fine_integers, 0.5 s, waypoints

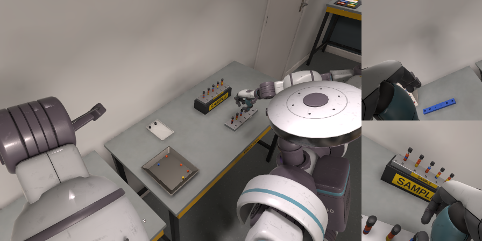R 463 -576 82, 8 -4 -100, 92 -37 9, 6, tips 24 39 133, 26 77 136, 9 54 92. L 501 515 675, 0 0 -100, -100 0 0, 119, tips 21 14 152, 30 -130 154, 6 -130 154. Base. Camera 99 610 1130, 41 -59 -70, -83 -56 -2
46283,-57595,8214,25413,17103,715,635,2403,3912,13304,2616,7744,13583,885,5430,9235,50149,51514,67491,-22190,22209,-39,11900,2137,1350,15194,2992,-12958,15361,575,-13008,15449,0,0,0

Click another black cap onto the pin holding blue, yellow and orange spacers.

62033,-44911,9059,21980,21484,974,641,2400,3885,13305,2610,7664,13584,884,5438,9236,50198,51531,67462,-22192,22212,-39,11900,2136,1350,15194,2991,-12957,15361,575,-13008,15449,-9,-6,3
